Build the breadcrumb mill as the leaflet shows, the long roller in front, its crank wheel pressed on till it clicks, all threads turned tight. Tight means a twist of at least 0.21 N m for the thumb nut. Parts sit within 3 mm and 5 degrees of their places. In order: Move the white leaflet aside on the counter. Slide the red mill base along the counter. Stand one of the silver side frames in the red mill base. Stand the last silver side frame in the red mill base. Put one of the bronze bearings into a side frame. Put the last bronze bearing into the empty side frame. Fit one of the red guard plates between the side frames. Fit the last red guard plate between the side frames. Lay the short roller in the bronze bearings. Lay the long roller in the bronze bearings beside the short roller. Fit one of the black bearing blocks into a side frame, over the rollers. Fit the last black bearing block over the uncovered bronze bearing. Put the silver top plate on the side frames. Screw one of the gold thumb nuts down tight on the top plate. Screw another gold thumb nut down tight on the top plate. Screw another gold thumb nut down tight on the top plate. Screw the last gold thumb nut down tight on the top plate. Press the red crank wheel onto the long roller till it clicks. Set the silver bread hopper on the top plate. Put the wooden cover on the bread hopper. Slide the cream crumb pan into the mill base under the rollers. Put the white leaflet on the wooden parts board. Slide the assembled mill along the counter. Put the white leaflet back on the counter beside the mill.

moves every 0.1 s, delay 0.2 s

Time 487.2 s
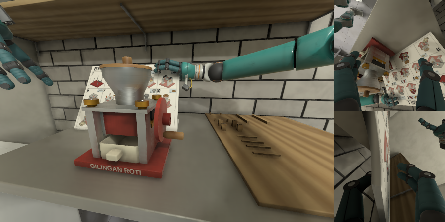C514 R493485377402497520484451414033t500475646i512524647m488524647e591478304 L426496315537590521450501587126t500575646i512426646m488426647e384454232 E480514

Rt500505500i500495500m500495500
Rt500505500i500495500m500495500
Rt500505500i500495500m500495500
Rt500505500i500495500m500495500
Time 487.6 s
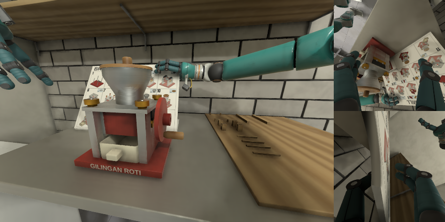C514 R493485377402497520484451414021t500481646i512518647m488519647e591478304 L426496315537590521450501587126t500575646i512426646m488426647e384454232 E480514

Rt500505500i500495500m500495500
Rt500505500i500495500m500495500
Rt500505500i500495500m500495500
Rt500505500i500495500m500495500
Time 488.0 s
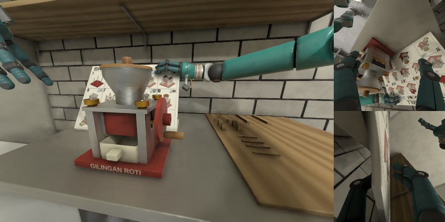C514 R493485377402497520484451414009t500487646i512513647m488513647e591478304 L426496315537590521450501587126t500575646i512426646m488426647e384454232 E480514

Rt500505500i500494500m500495500
Rt500501500i500494500m500495500
Rt500499500i500495500m500495500
Rt500507497i500495497m500496498
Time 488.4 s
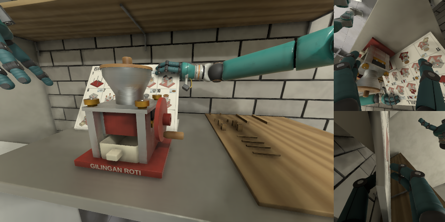C514 R493485377402497520484451414001t500489646i512507647m488507647e591478304 L426496315537590521450501587126t500575646i512426646m488426647e384454232 E480514

Rt500520490i500487493m500488494
Rt500531481i500479488m500481489
Rt500531479i500477486m500478487
R500499500500500501500i500476486m500477487
R500497500500498505500t500530480
R500495500499496509500
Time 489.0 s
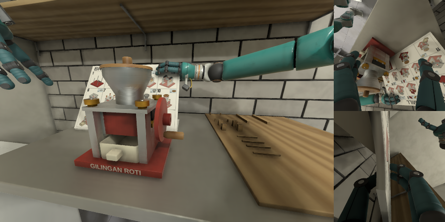C514 R493485377402496520484451414000t500493645i512506646m488506646e591478304 L426496315537590521450501587126t500575646i512426646m488426647e384454232 E480514

R498493501497495513500
R498490501496494516500
R499485500497495514500
R502478501498496511500t500529481i500477487m500475485
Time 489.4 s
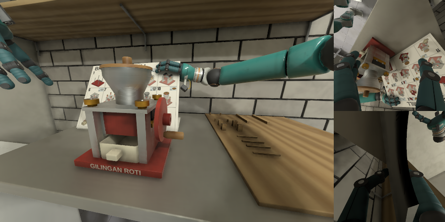C514 R493483378403480513499447415000t500493644i512506646m488507647e585484306 L426496315537590521450501587126t500575646i512426646m488426647e384454232 E480514

R507469503499498507500e498489502
R514464503i500479489m500473484
R524468502500501502500
R531477500
